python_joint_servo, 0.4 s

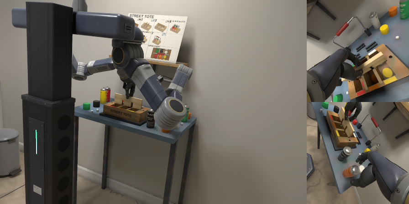R joints 102 55 -83 118 80 -79 -31, 359 -306 134, 0 0 -100, 76 65 0, 60, tips 15 9 124, 24 84 126, 6 85 125, -10 40 66, -22 39 60. L joints 8 60 -78 103 24 -105 77, 442 -21 132, -1 6 -100, -100 -2 1, 6, tips 16 -34 124, 24 -55 125, 10 -55 125, -10 -44 56, -22 -42 51. Torso joints 598. Base. Camera -727 -706 460, 88 39 -25, 43 -90 11
right.servo_j([1.787, 0.966, -1.449, 2.062, 1.393, -1.374, -0.535])
right.gripper.move(0.060)
right.move_thumb(0.015, 0.009, 0.124)
right.move_index(0.024, 0.084, 0.126)
right.move_middle(0.006, 0.085, 0.125)
right.move_ring(-0.010, 0.040, 0.066)
right.move_little(-0.022, 0.039, 0.060)
left.servo_j([0.146, 1.054, -1.365, 1.799, 0.426, -1.833, 1.343])
left.gripper.move(0.006)
left.move_thumb(0.016, -0.034, 0.124)
left.move_index(0.024, -0.055, 0.125)
left.move_middle(0.010, -0.055, 0.125)
left.move_ring(-0.010, -0.044, 0.056)
left.move_little(-0.022, -0.042, 0.051)
torso.move(0.598)
base.move(0.000, 0.000, 0.000)

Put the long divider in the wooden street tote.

right.servo_j([1.783, 0.966, -1.449, 2.059, 1.393, -1.374, -0.534])
right.move_little(-0.021, 0.039, 0.060)
left.servo_j([0.162, 1.023, -1.395, 1.787, 0.396, -1.799, 1.346])
left.gripper.move(0.000)
left.move_thumb(0.018, -0.060, 0.114)
left.move_index(0.021, -0.044, 0.121)
left.move_middle(0.005, -0.041, 0.118)
left.move_ring(-0.010, -0.043, 0.056)
